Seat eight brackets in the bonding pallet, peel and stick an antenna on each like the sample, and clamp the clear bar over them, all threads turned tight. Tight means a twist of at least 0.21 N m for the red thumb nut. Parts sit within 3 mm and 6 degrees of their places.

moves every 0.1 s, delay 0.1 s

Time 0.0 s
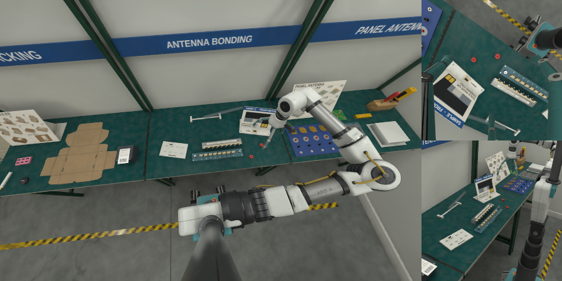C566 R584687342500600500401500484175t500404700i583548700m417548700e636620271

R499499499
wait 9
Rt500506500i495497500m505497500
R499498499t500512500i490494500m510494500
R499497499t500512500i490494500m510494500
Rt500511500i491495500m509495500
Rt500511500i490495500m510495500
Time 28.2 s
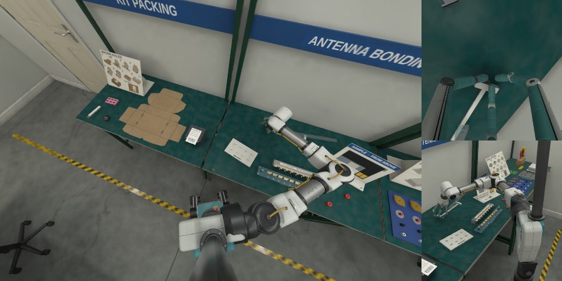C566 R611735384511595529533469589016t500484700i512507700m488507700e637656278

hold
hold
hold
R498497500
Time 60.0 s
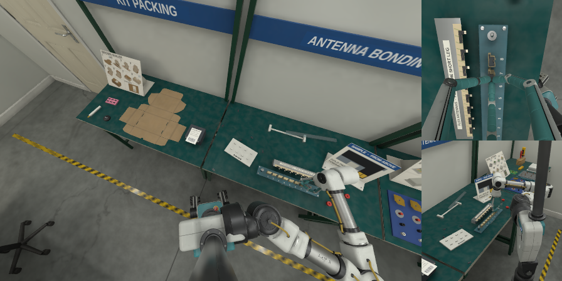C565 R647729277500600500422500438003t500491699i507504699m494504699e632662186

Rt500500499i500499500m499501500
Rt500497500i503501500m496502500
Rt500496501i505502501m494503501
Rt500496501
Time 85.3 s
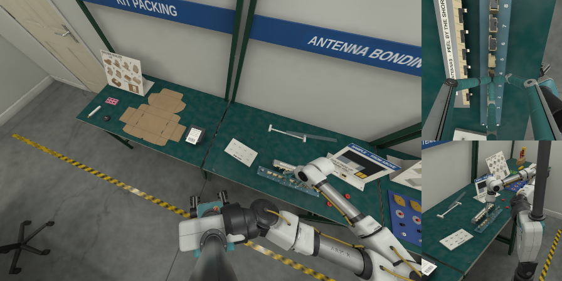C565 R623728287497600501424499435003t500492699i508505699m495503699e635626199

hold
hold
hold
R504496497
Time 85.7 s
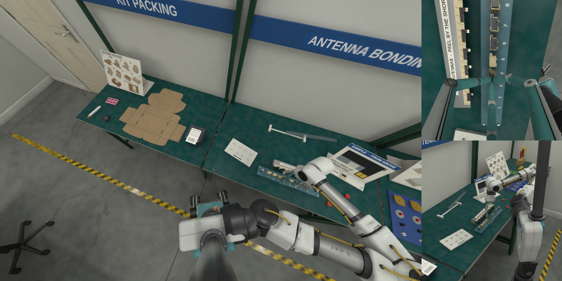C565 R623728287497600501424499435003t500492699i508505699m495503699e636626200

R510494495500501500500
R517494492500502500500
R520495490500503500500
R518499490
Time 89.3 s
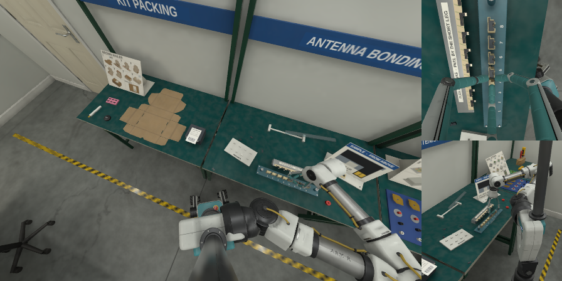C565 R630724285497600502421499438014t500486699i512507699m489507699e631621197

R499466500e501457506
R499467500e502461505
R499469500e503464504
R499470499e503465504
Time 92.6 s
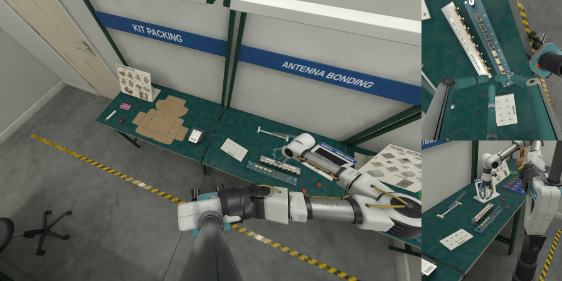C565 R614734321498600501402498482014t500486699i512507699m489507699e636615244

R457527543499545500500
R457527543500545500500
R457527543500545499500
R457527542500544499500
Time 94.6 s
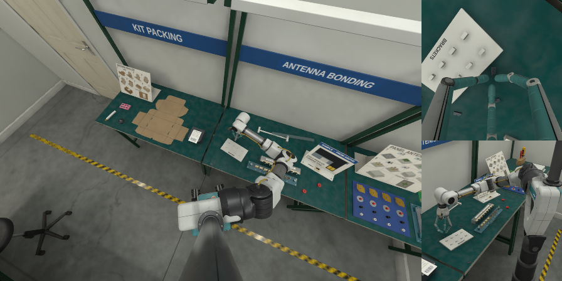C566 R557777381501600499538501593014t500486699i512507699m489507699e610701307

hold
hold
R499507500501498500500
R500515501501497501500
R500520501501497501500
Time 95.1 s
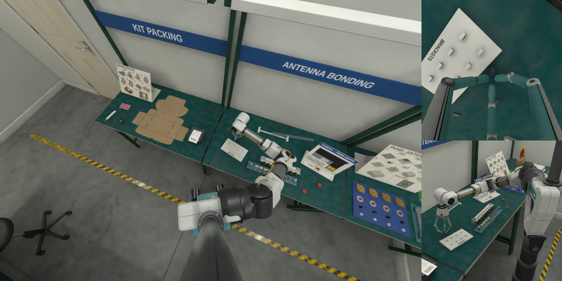C566 R556777381501600499538500592014t500486699i512507699m489507699e610701307

R500519501
R500515500501498500500
R499511499
hold
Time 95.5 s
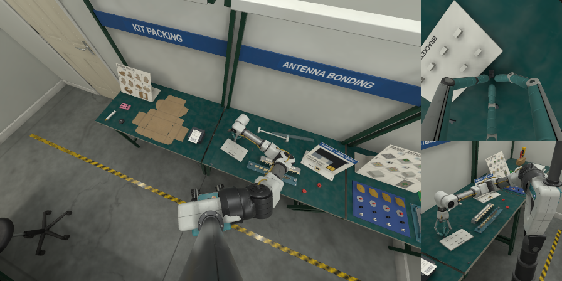C566 R556784382500600500535500594014t500486699i512507699m489507699e609703306

hold
hold
R499499499t500503500i498499500m502499500
Rt500505500i497498500m504498500
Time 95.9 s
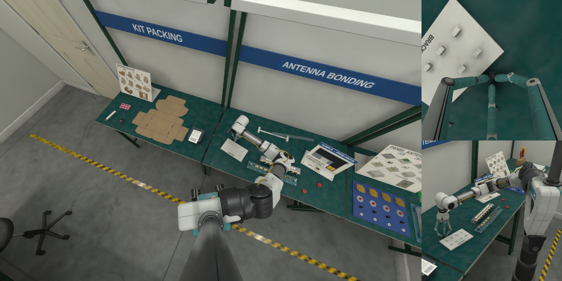C566 R556786382500600500535500594014t500486699i512507699m489507699e609704306

Ri497498500
Rt500501500i499499500m501499500
Rt500502499i498498499m502499499
Rt500503499i497498499m502498499
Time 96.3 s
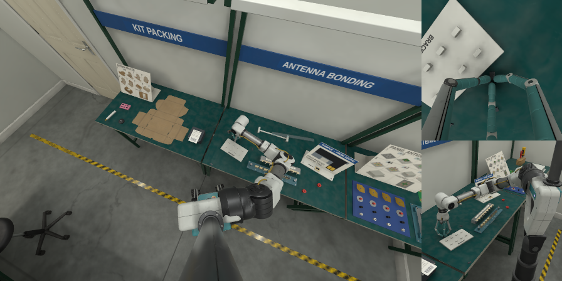C566 R556786382500600500535500594007t500490700i509506699m492505699e609704306

hold
R499497499
R499496499
R499492499m501500500
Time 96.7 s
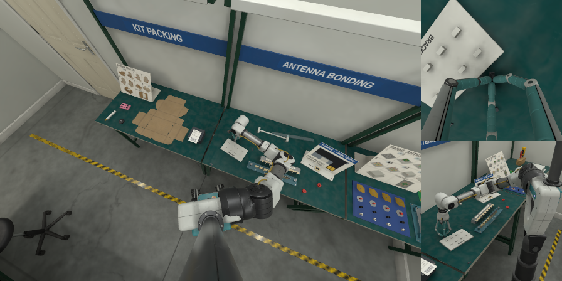C566 R556785382500600500535500594003t500492699i508505699m494503698e609704306

R500489499
R500483499
R500481499
R499484499
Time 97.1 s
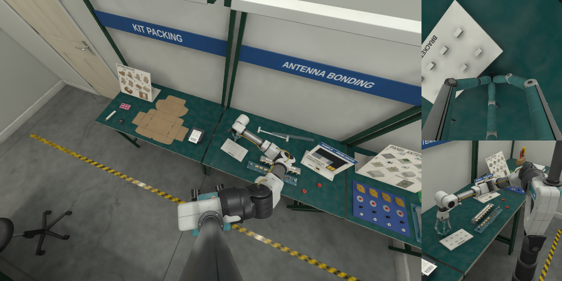C566 R557782382500600501535500594003t500492699i508505699m494503698e609703306

hold
R499495499
R499497499
hold
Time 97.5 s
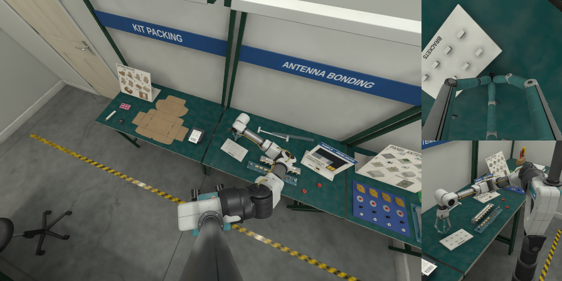C566 R556779382500600500535500594003t500492699i508505699m494503698e610702306

hold
R502496487500495500500
R505493474500489500500
R509491458500481500500
R512490446500476500500
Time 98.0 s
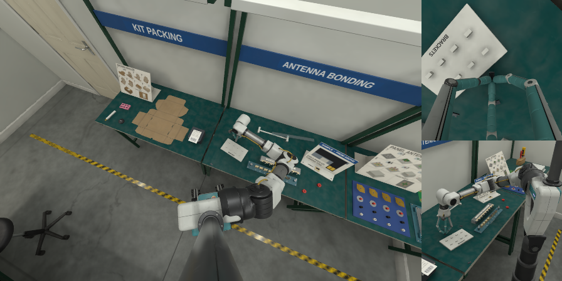C566 R557778377500600501529500596003t500492699i508505699m494503698e612701305

R514492439499472500500
R514494435499470500500
R514496434499470499500e537465465
R514498434499469500500
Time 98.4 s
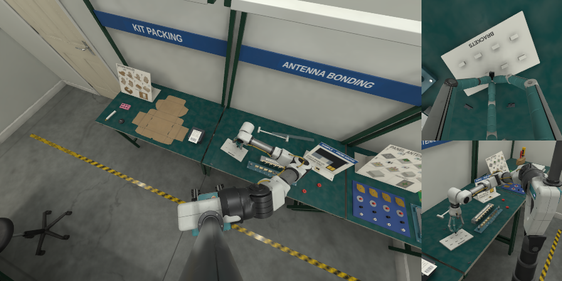C566 R562776360500600501500499600003t500492699i508505699m494503698e623694295

R514500435499470500500
R514502438499471500500
R511507449499477500500
R507510462499483500500
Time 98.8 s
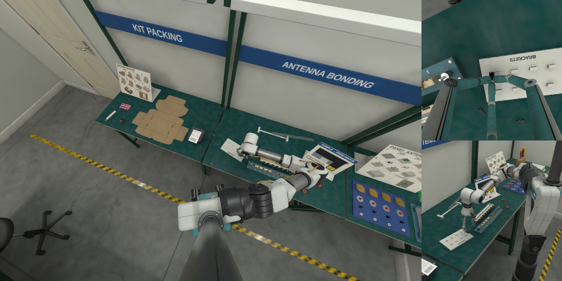C566 R566777340500600500468500595003t500492699i508505699m494503698e633683285

R503509477499490500500
hold
hold
hold
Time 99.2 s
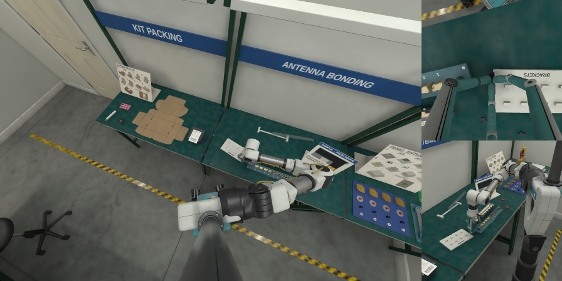C565 R568780333500600500457500590003t500492699i508505699m494503698e636678280

hold
R499504500
R499508501
R499510501
R499508500
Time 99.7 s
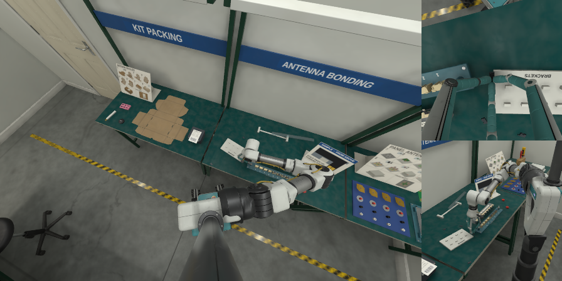C565 R568781333500600499457501590003t500492699i508505699m494503698e636679280

Rt500499500i501499500m498501500
Rt500494501i504502501m494503501
R499500499t500491501i507503501m491505501
hold
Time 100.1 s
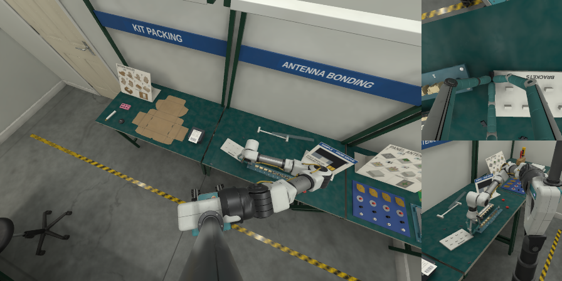C565 R568783333500600499457501590006t500490699i509505699m492505699e635680281

Rt500496500i504502500
hold
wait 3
R499497499t500503500i498499500m502499500
R501491498t500504499i496498499m504498499
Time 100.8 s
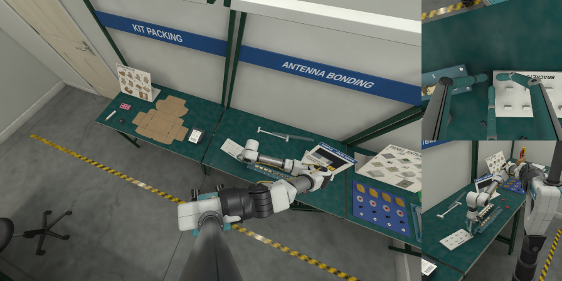C565 R568783333500600499457501590022t500483700i515509699m485509699e635680280

R502484497
R503478496t500501500i499500500m501500500
R503477496t500502500i498499500m502499500
R503483497t500500501i500500501m499500501
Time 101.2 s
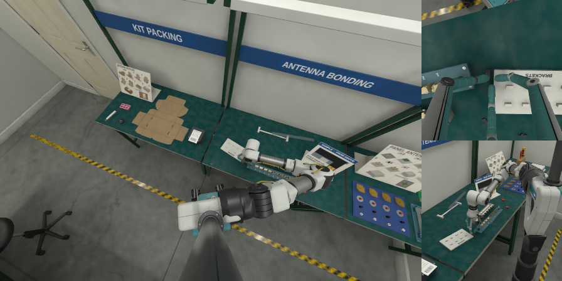C565 R568780333500600500457500590014t500486699i512507699m489507699e636678280

hold
Rt500499500
hold
R499498499
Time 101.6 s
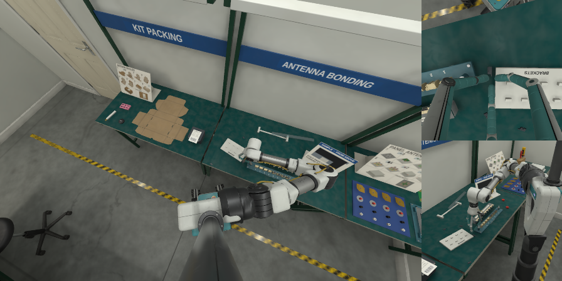C565 R569776332500600500457501590015t500486699i512507700m488507700e637674279

hold
R500498499499500501500t500497500i502501500m498502500
R502499499491501506500t500492500i507504500m494504500
R504500501482501513500
R504500502474501518500m496502500
R503500503471501521500
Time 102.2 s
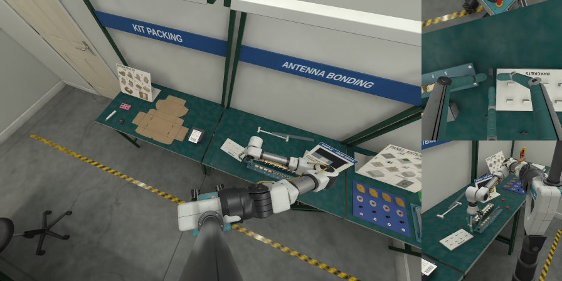C565 R570776332496600492457505590027t500479699i517510700m483510700e638674280

R501504502473501519500
R500507501478501516500
R499507500486501511500
hold
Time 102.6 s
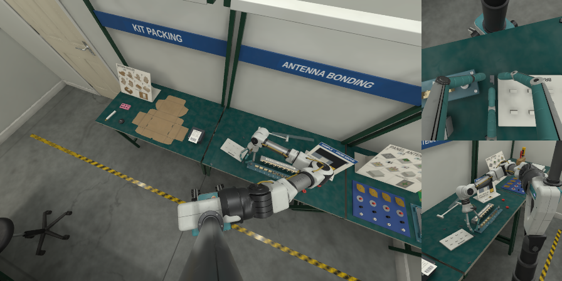C566 R570777331476590464456523587030t500478699i519511700m482511700e634678285

hold
R499500498
hold
hold
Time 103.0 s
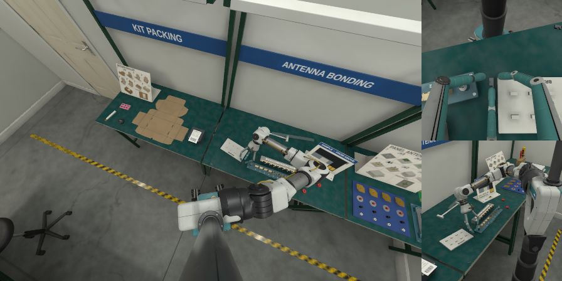C566 R569778331471586459455525586030t500478699i519511700m482511700e633681286

hold
hold
hold
R500499498
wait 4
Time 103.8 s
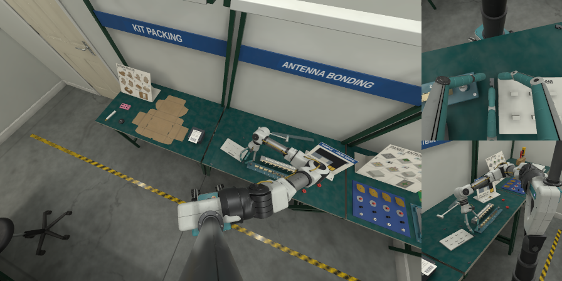C566 R570778330471586459455525586030t500478699i519511700m482511700e633680286

R498505500
R497512501
R496515501
R497514500
R496509495
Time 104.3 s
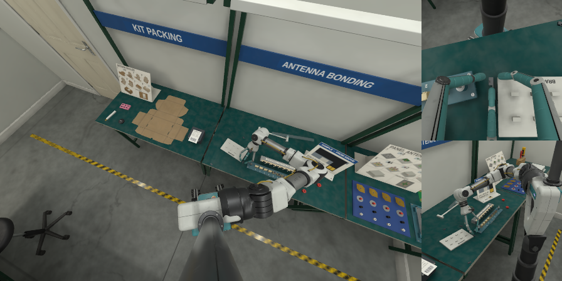C566 R569782331471586459455526585030t500478699i519511700m482511700e632682286

R495504489
R493501484
R492499481
R492499480
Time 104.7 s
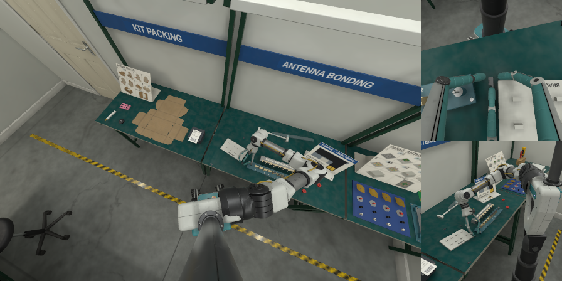C566 R568783328471587459455525585030t500478699i519511700m482511700e632683286

R492499481
R494499486
R496499491
hold
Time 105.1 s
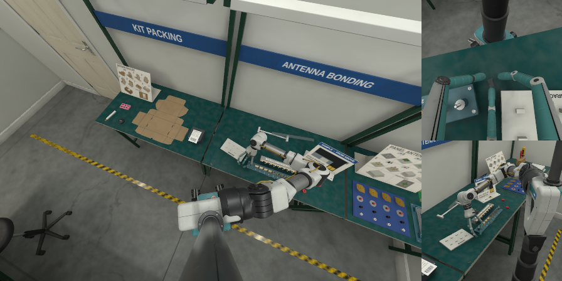C566 R566784323471587459455525586030t500478699i519511700m482511700e634681284

hold
hold
hold
R500493499
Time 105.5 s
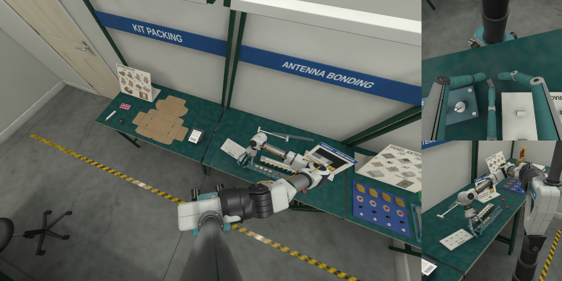C566 R565783322471587459455525586030t500478699i519511700m482511700e634681284

R500488499
R500487499
hold
hold
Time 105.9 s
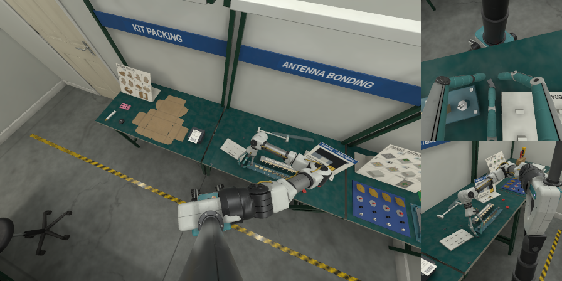C566 R566781322471587459455525586030t500478699i519511700m482511700e634680283

hold
hold
R499490499505496499500t500502500i497498500m503498500
R499483499510492497500t500505500i495497500m504497500
R499481498518486494500m504497500
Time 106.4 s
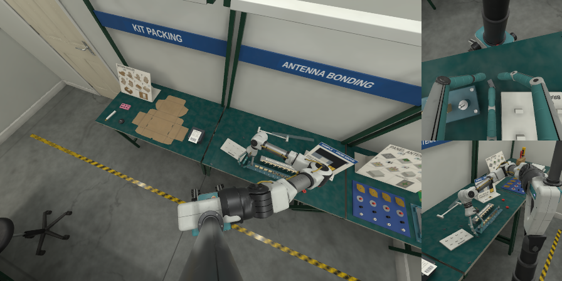C566 R566779322472587460453524585027t500480699i517510700m483510700e635679283

R498484497524481492500t500505500i496497500m504498500
R497488497527477489500t500503499i495497498m505498498
R496492497528475488500t500510497i486492495m514492495
R495498498524477488500t500502499i497498499m503498499
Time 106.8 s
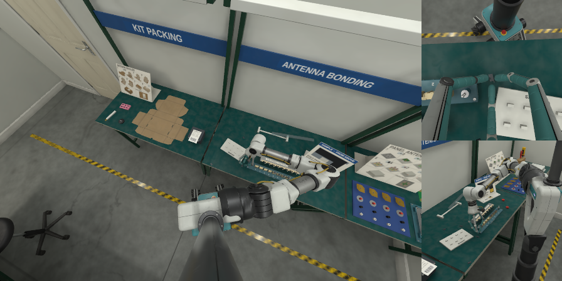C565 R567776323487597479438509578013t500486699i511506699m489506698e638673280

R496503498520481490500t500506499i493496498m507496498
R496505499513487493500t500496502i506504503m493504503
hold
Ri506504502m494504502
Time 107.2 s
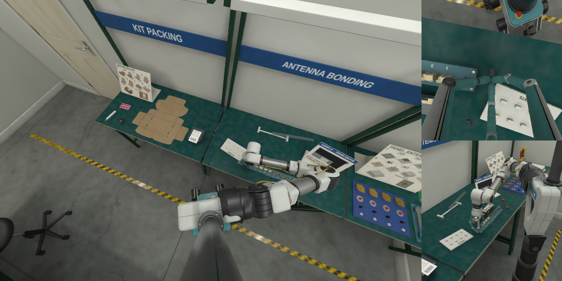C565 R567777324499600498424501565007t500489698i508504698m492504698e638673278

hold
hold
hold
R499507499501500500500
R500515500
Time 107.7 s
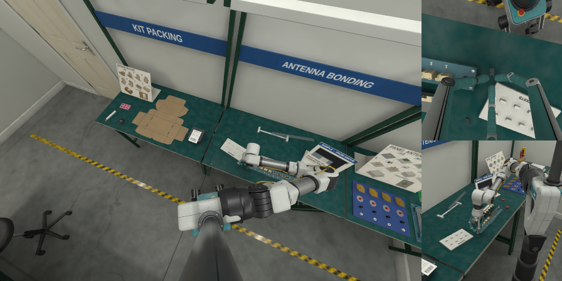C565 R567777325500600499423501564014t500487699i512507700m488507699e638674278

R500520500
R500520500
R499516499
R499512499
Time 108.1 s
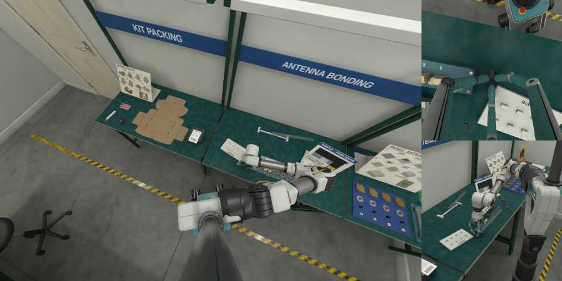C565 R567783325500600500423500564014t500487699i512507700m488507699e637677278

hold
hold
hold
Rt500502500i497499500m502499500
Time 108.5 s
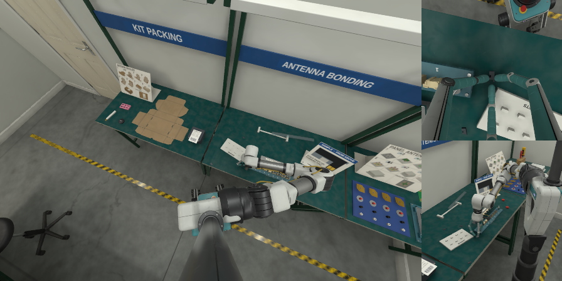C565 R567786325500600500423500564014t500487699i512507700m488507699e637679278

Rt500504500i496498500m504498500
Rt500504500i496498500m504498500
Ri497498499m503498499
Rt500502500i496497499m503498499
Rt500502499m503498499
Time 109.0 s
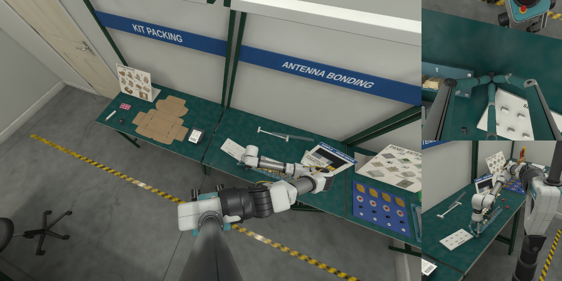C565 R567786325500600500423500564006t500491699i508505699m492505699e637679278

hold
R499498499
R499496499
R499493499
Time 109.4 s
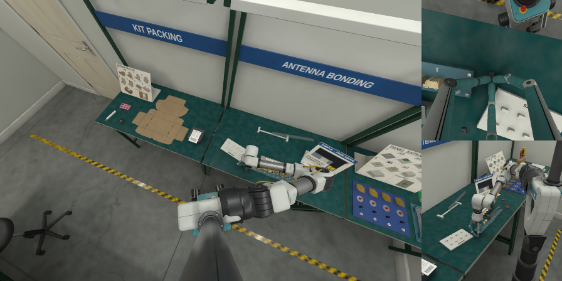C565 R567785325500600500423500564003t500491699i507504699m494503698e637679278

R499489499
R499484499
R499481499
R499484500
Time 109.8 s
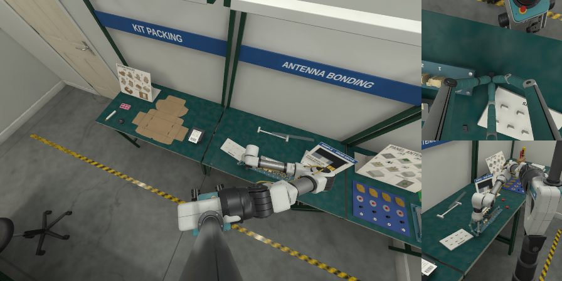C565 R567783325500600500423500564003t500491699i507504699m494503698e637677277

R499489500
hold
hold
hold
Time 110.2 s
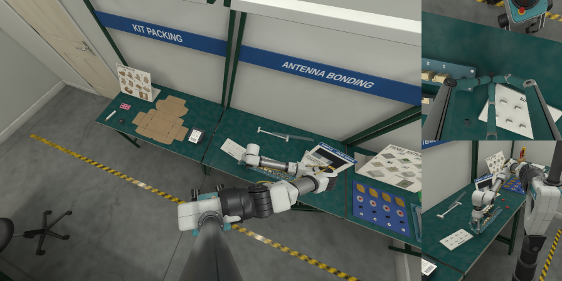C565 R567779325500600500423500564003t500491699i507504699m494503698e638675277

hold
R508491505500513500500
R517483511500525500500
R526476516500537500500
R530475517500542500500
